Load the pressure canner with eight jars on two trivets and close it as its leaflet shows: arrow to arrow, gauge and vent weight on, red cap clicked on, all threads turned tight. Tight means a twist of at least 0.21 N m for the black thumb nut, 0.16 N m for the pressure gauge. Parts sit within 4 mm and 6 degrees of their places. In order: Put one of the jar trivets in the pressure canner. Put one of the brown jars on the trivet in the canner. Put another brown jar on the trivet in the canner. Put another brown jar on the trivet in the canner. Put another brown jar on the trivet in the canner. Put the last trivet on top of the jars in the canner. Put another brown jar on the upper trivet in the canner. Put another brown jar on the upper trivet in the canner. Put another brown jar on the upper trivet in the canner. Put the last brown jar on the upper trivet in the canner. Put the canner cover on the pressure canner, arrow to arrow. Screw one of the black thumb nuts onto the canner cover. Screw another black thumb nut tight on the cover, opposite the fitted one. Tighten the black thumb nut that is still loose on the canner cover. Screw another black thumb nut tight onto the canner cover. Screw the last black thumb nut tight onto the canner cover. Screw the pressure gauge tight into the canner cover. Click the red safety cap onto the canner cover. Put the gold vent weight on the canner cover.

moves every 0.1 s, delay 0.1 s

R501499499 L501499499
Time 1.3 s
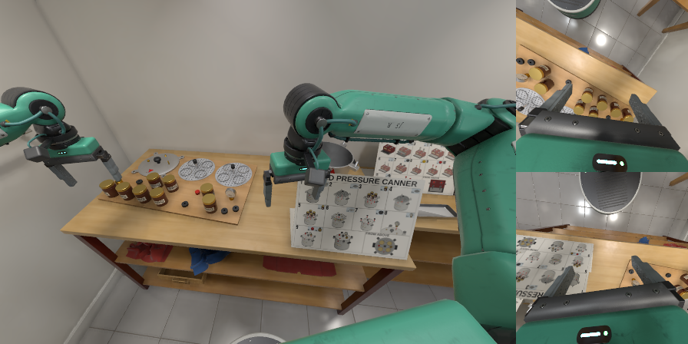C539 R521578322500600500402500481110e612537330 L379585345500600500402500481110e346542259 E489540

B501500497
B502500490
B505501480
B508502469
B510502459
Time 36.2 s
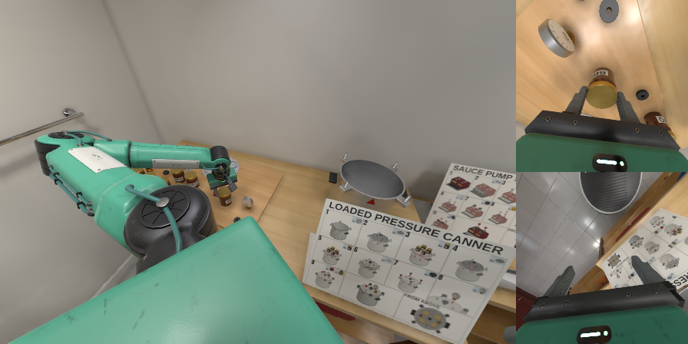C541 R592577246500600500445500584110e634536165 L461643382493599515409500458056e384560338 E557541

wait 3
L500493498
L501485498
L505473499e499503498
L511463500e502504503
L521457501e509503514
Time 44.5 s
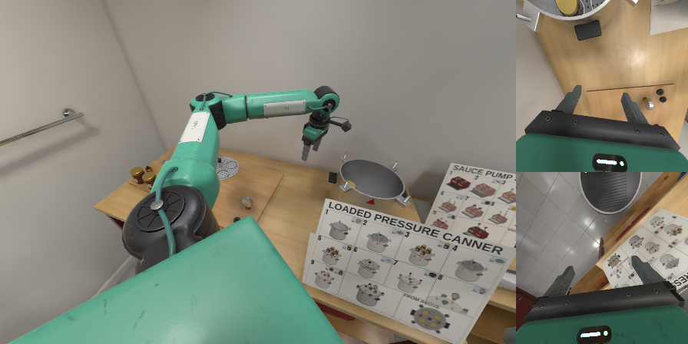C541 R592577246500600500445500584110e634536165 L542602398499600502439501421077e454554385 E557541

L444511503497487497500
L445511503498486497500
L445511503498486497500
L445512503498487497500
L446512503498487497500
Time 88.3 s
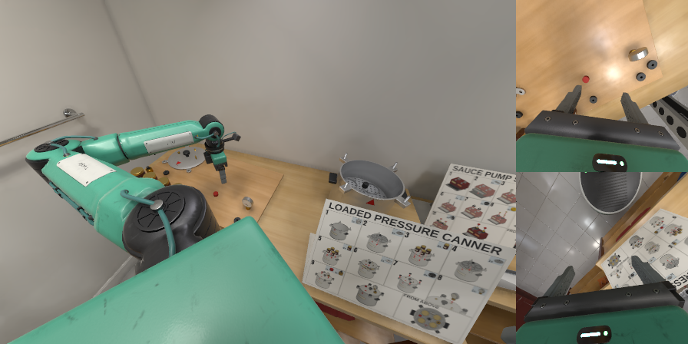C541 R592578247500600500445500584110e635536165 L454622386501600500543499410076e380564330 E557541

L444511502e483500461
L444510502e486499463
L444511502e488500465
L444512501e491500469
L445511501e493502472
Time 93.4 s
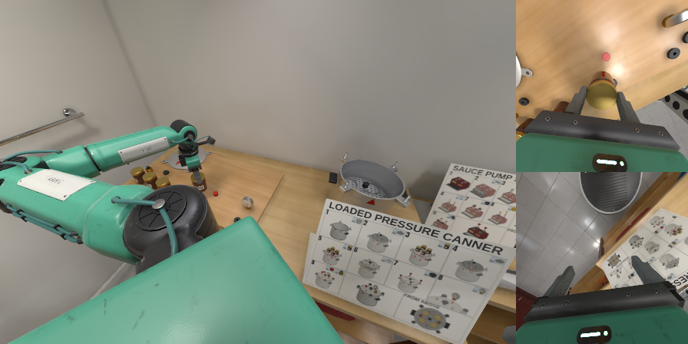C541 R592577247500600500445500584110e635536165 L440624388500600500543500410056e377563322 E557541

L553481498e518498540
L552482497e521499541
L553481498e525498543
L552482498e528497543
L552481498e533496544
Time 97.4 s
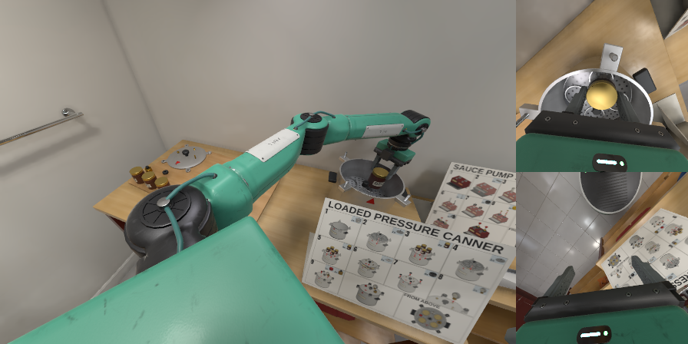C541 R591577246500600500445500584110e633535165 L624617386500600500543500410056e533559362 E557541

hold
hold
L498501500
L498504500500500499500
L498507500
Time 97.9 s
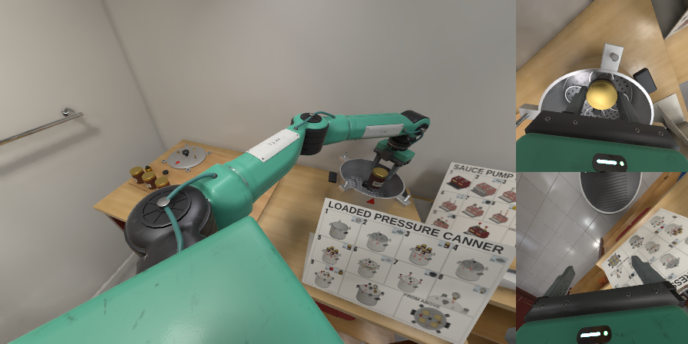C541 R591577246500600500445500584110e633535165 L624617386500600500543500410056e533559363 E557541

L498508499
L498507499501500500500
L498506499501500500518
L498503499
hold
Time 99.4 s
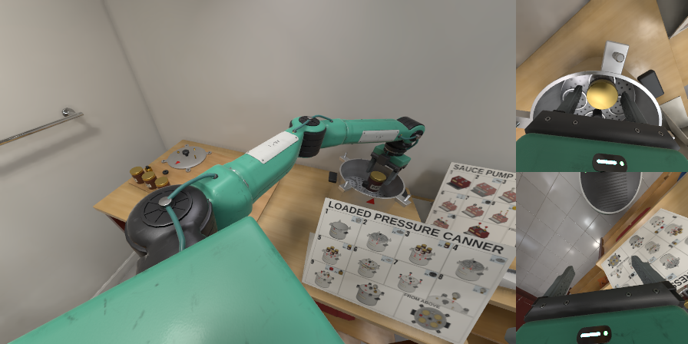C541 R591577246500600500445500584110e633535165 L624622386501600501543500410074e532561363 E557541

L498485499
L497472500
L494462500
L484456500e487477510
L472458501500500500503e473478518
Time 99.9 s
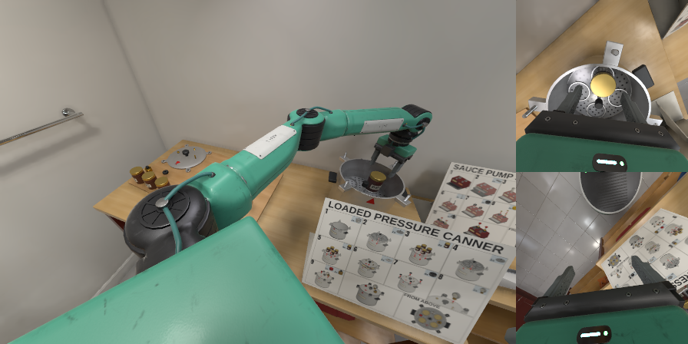C541 R591577246500600500445500584110e633536165 L621608386501600501543501410074e528554366 E557541

L458470502e460484525
L448485503
L443493503
L442496503
L442499502
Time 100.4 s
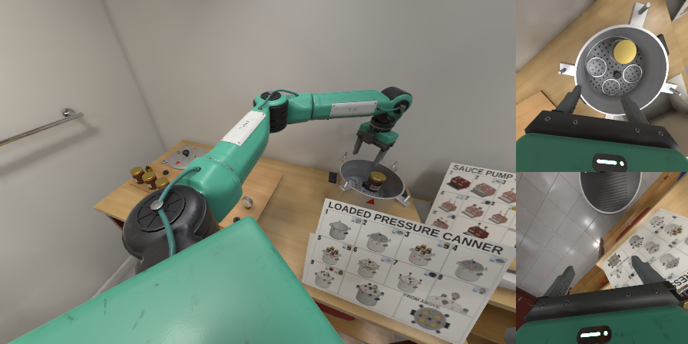C541 R591577246500600500445500584110e634536165 L592599388501600501543501410077e502549380 E557541

L443499502
L443499502
L443500502
L442501502
L443502502
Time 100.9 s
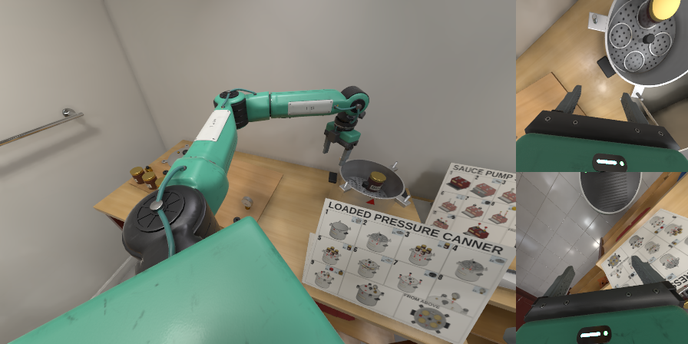C541 R592577246500600500445500584110e634536165 L563599389501600501543500410077e472551386 E557541

L443503502
L443505502
L444507502
L444508502
L444509502
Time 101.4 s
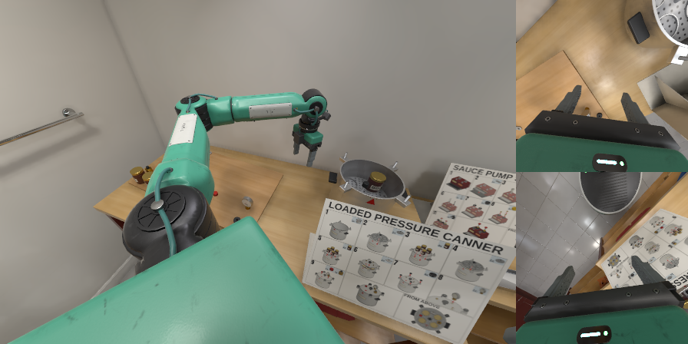C541 R592577246500600500445500584110e634536165 L534603390501600501543500410077e443555382 E557541

L444509501
L445509501
L446509502
L445509502
L445509501
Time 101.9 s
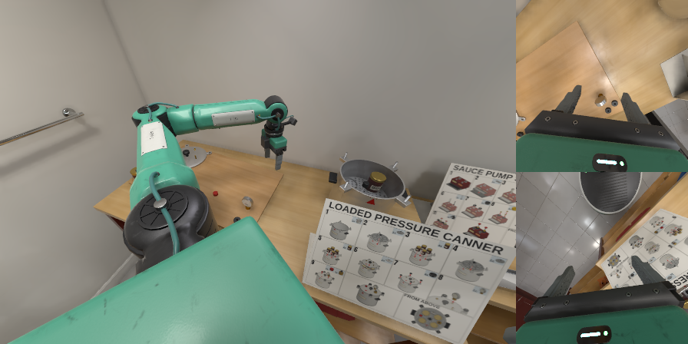C541 R592577246500600500445500584110e634536165 L508608392501600501543500410077e416557371 E557541

Re500500501 L445510501e458505470
L446509502
L446509502
L445510502
L445510502e468503463
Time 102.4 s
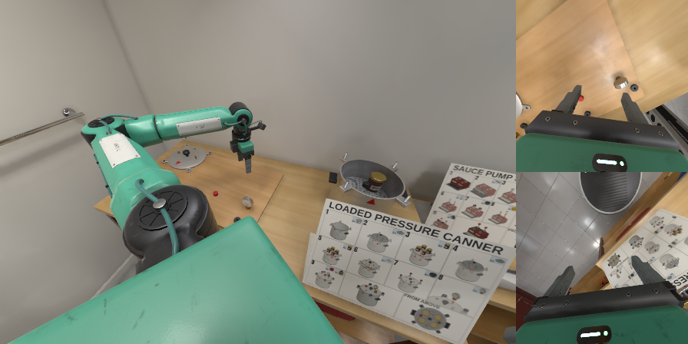C541 R592577246500600500445500584110e634536165 L479614393501600500543500410077e395559352 E557541

L445509502e472506463
L446509502
L446509502
L445510502e480500465
L445509502e482502465
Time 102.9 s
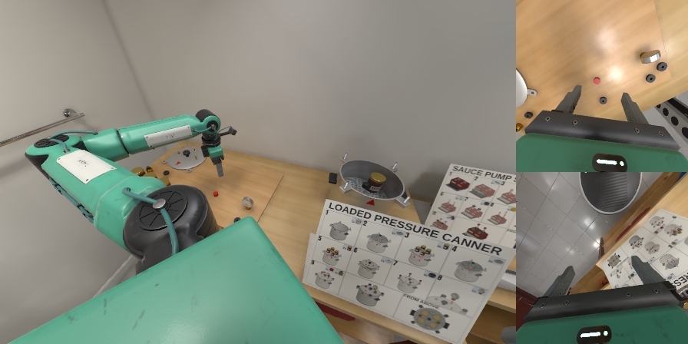C541 R592578246500600500445500584110e634536165 L450620394501600500543500410077e381561332 E557541

L446509502e486502469
L446509502e488499471
L445510502e490501473
L445509502e491501474
L445509502e493503477
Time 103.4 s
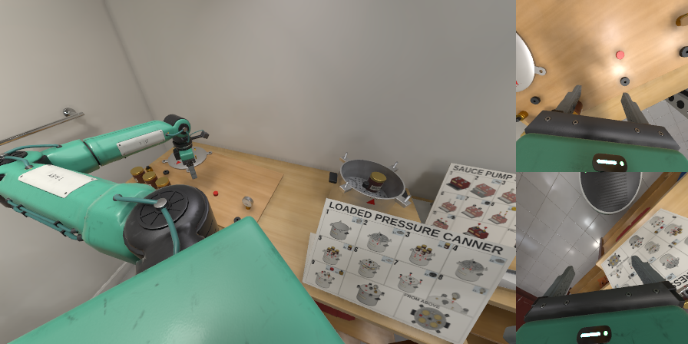C541 R592577247500600500445500584110e635536165 L421625396501600500543499410077e374561316 E557541

L445509502e495502482
L446509502e496502484
L447510502e497501488
L450509502e498502491
L458508501e499503495
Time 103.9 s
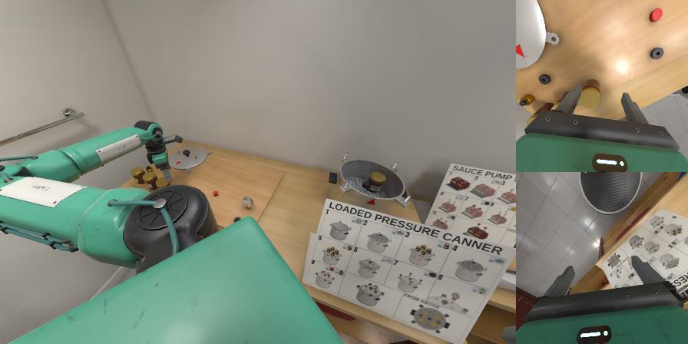C541 R592577247500600500445500584110e635536165 L390632397501600499543499410077e373563308 E557541

L473508500e500505498
L487509499
L496506499
hold
hold
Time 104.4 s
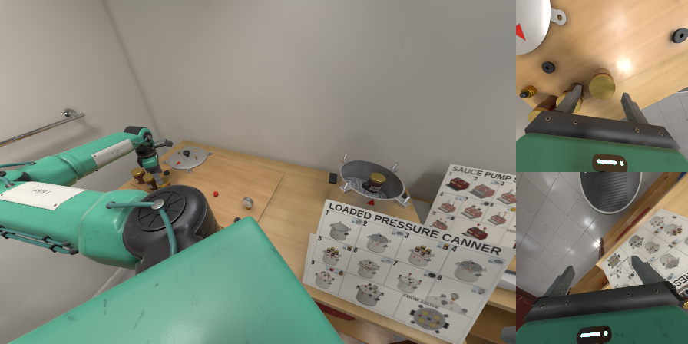C541 R592578247500600500445500584110e635537165 L385636397501600500543499410077e372565307 E557541

hold
hold
hold
L500499499
L501499500
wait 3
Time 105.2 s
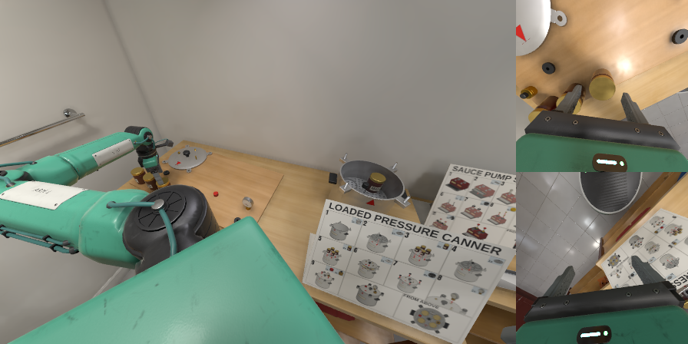C541 R592578247500600500445500584110e635537165 L385636398501600500543499410077e373565307 E557541

L500502498
L500507498
L500513498
L500516499
L499514499
L499509499
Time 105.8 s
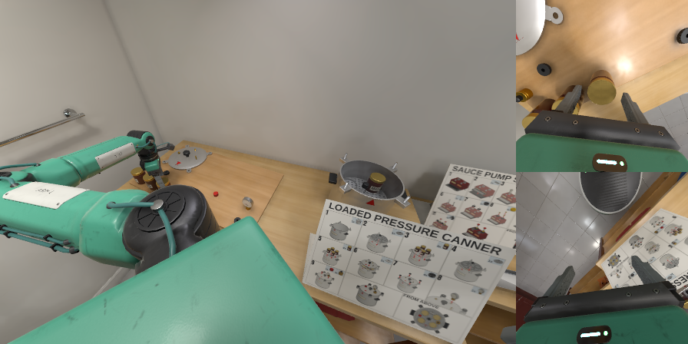C541 R592578247500600500445500584110e635537165 L386642397501600500543499410077e373567308 E557541

L500504498
hold
hold
L500498499500500501460
L500499499500500501460e500503500
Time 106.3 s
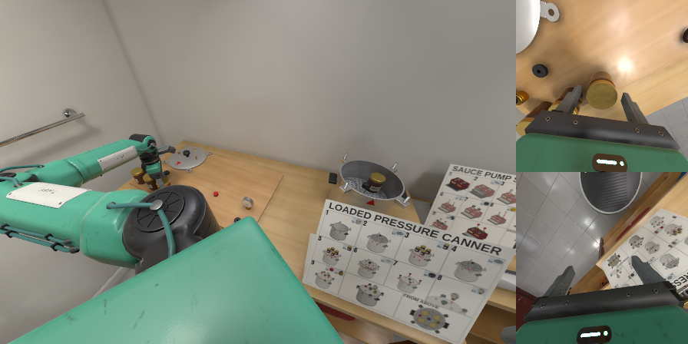C541 R592578247500600500445500584110e635537165 L385644397501600500543499410076e373567308 E557541

L500499499500500500460
L500499499500500499490
L500499499500500500490
L500499499501500500490
hold
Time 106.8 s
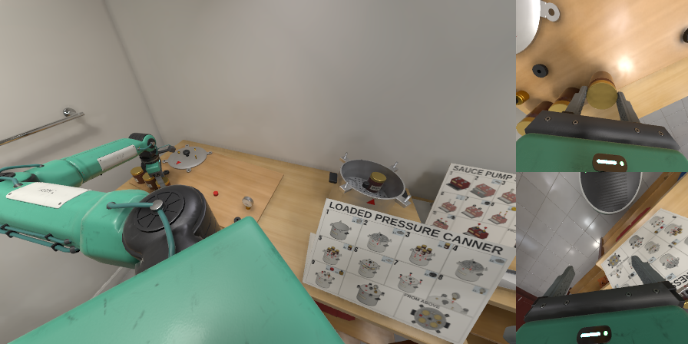C541 R592577247500600500445500584110e635536165 L386643397500600500543500410056e373567308 E557541

hold
hold
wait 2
L500493499
L502486498
L511477497500500500500
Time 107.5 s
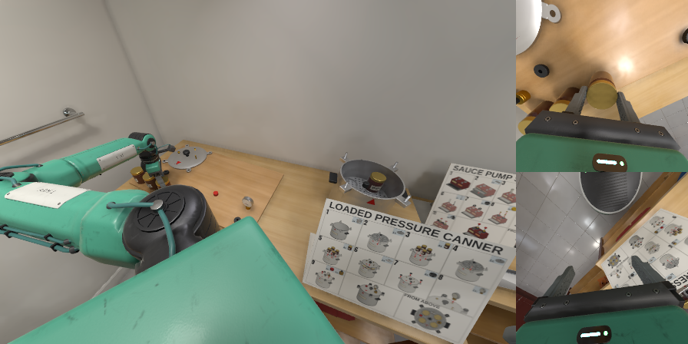C541 R592577247500600500445500584110e635536165 L386640397500600500543500410056e373566307 E557541

L523471495e499490499
L538473494e500493502
L548479492e501496505
L553482492e503496512
L553483492e503497513
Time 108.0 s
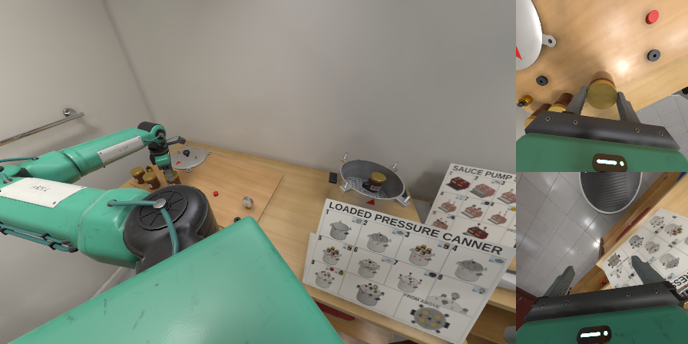C541 R592578247500600500445500584110e635536165 L406629395500600500543500410056e373562309 E557541

L554483492e504498516
L554483492e506498521
L554483492e507496524
L553484491e510498528
L553483491e511500529
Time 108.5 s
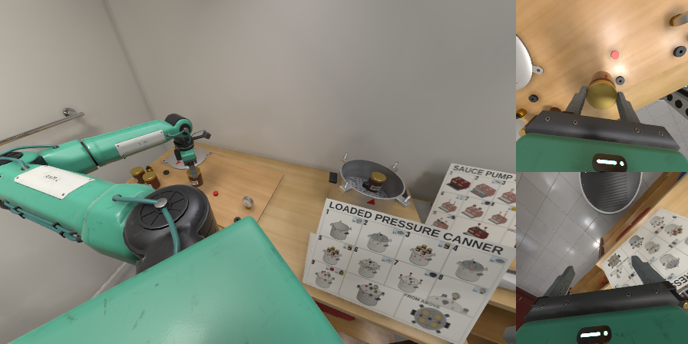C541 R592577247500600500445500584110e634536165 L438619391500600500543500410056e376560320 E557541

L553483492e514499533
L553483492e517498536
L553484492e521499539
L554483492e524499541
L554482492e526499541
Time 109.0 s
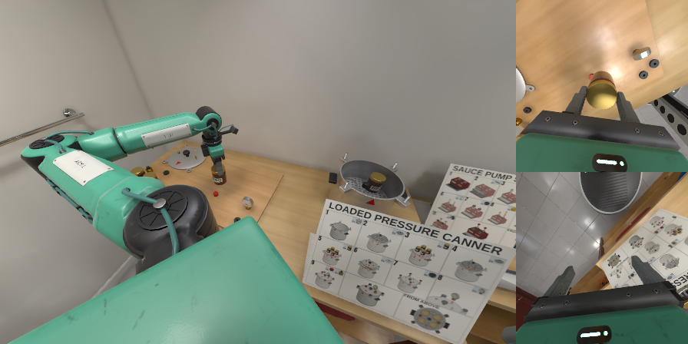C541 R592578246500600500445500584110e635536165 L463613388500600500543500410056e385560339 E557541

L553483491
L553482491
L552483491499500500500
L553483492
L554483492
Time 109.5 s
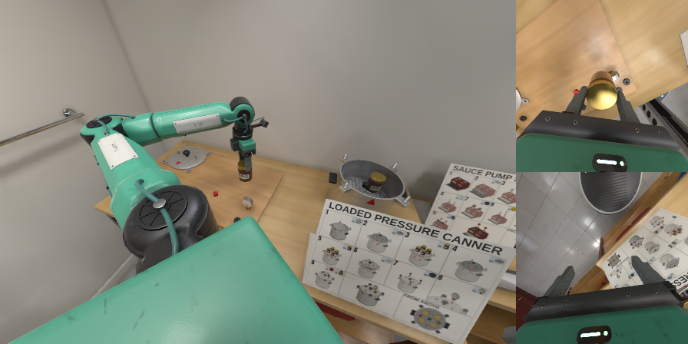C541 R592578246500600500445500584110e634536165 L492604385500600499543500410056e403558360 E557541

L553483492
L553483492
L553483492
L553483491
L553483491
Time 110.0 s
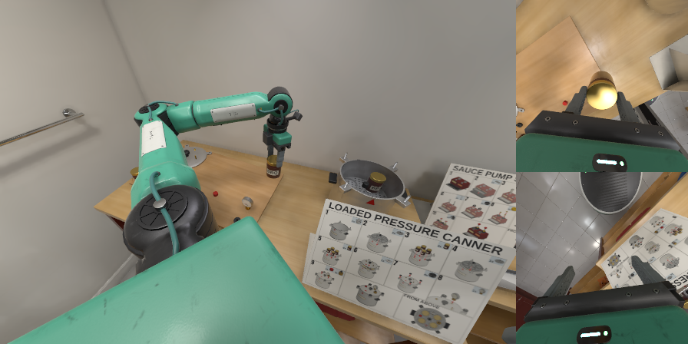C541 R592578246500600500445500584110e634536165 L520596381500600500543500410056e429556377 E557541

L553483492e556490519
L553482492
L553482492
L553484491
L554486491
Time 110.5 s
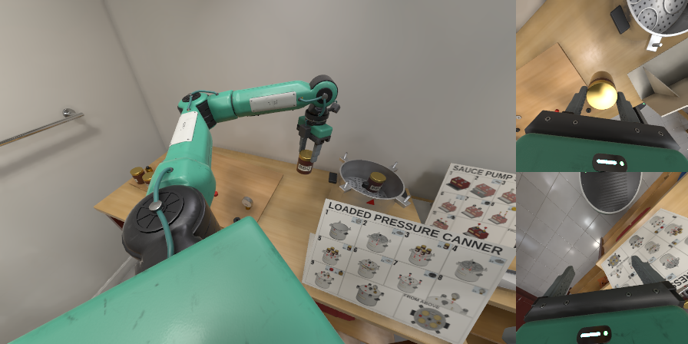C541 R592578246500600500445500584110e634536165 L549588378500600499543500410056e458551385 E557541

L554488492
L554492492e556491498
L555495492e555492495
L555498492e557494491
L554502492e553499489
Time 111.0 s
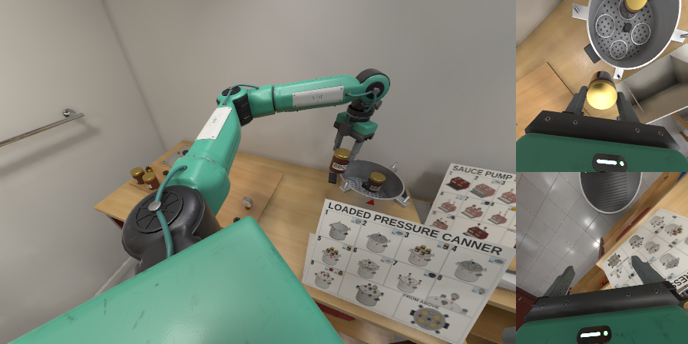C541 R592578246500600500445500584110e634536165 L578585375500600499543500410056e487547384 E557541

L548514493e548503488
L539527494
L522543496
L508550499
L499550500
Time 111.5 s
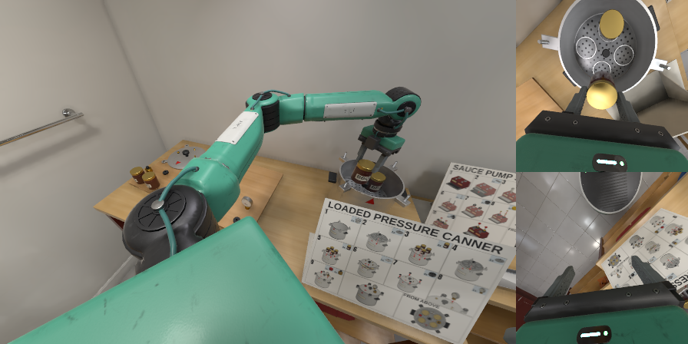C541 R591577246500600500445500584110e633536165 L595601372500600500543500410056e503553380 E557541

L498544500
L498531500
L499518499
L499506499
L499501499
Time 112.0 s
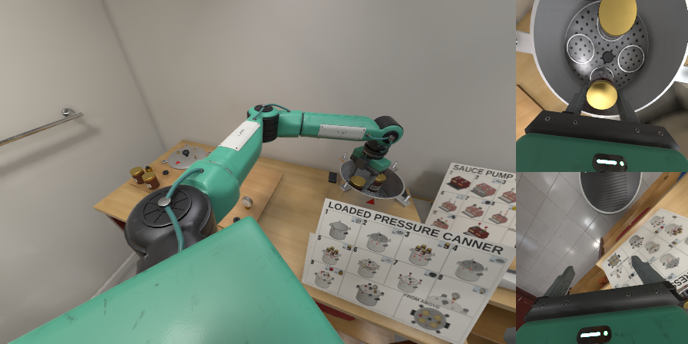C541 R591577246500600500445500584110e633536165 L595616372500600500543500410056e502560380 E557541

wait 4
L498498499
hold
hold
hold
L499502499
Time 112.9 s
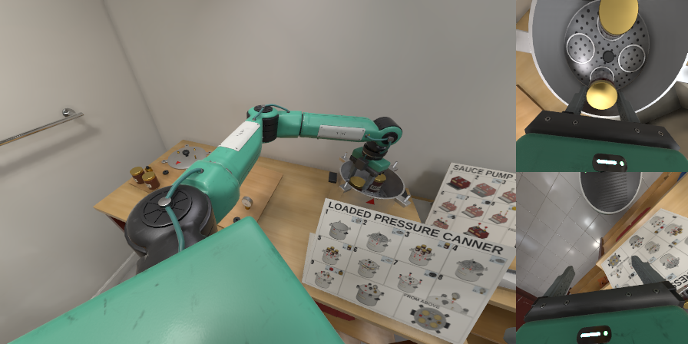C541 R591577246500600500445500584110e633536165 L595617373500600500543500410056e502560380 E557541

L500506500500500499500
L500508500
L499508500
L499508499
L499507499500500500518
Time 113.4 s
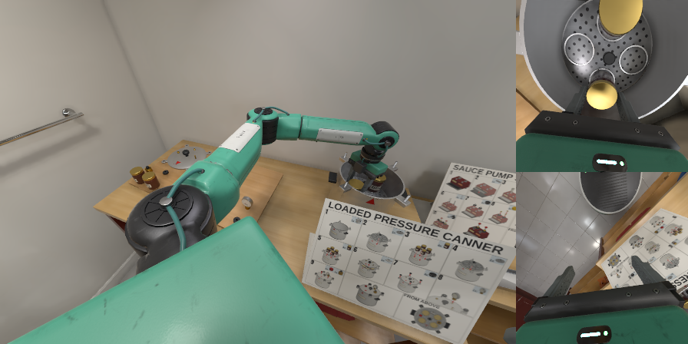C541 R591577246500600500445500584110e633536165 L595621373501600500543500410056e502562380 E557541

hold
L499500499
hold
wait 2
L499493499
L499485499
